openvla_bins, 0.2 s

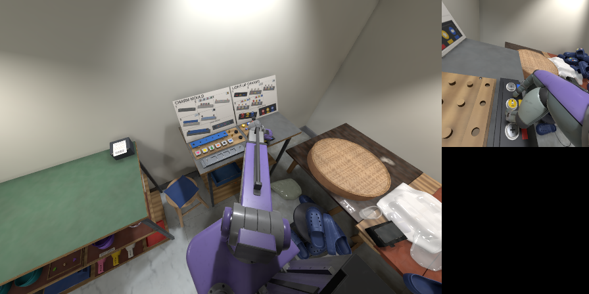R 309 -71 1066, -2 33 94, 100 -5 4, 13, tips 15 25 122, 15 71 122, 7 36 86, -8 31 78, -18 32 70. Base. Head -31 50. Camera 814, 0 -64 -77

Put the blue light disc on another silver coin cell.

126 123 126 128 128 128 37 128 128 128 128 128 128 128 128 128 128 128 128 128 128 128 128 128 128 128 128
